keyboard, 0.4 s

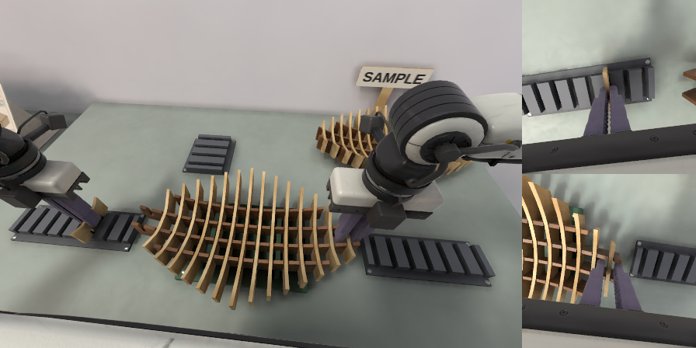R 162 389 165, 0 100 0, 100 0 -9, 17. L -365 420 214, 0 100 0, 100 0 -9, 5. Base. Camera 471, 0 78 63, 100 0 0

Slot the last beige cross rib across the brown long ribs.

R> d17 r53 s6 z40 L> d7 r67 s1 x5
